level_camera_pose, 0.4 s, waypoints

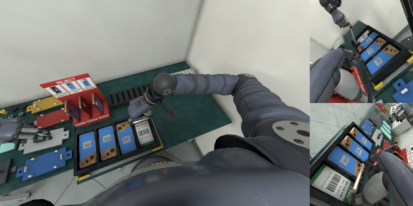R -66 485 210, -2 100 5, -94 0 -34, 49, tips 16 3 125, 15 89 126, 6 45 63, -10 43 56, -22 42 51. L -475 462 116, 17 98 6, -97 17 -17, 90, tips 15 6 124, 24 -100 125, 6 -99 125, -10 -40 66, -22 -39 60. Base. Camera 674, 0 85 52, 100 0 0
R484621302498600505406500466049t500500500i500500500m500500500r500500500l500500500 L381616279517598506403517483090t500500500i500500500m500500500r500500500l500500500 B500500500

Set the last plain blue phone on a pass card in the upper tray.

R488634291498600505406500467034t502523499i501477499r500499500l501499500
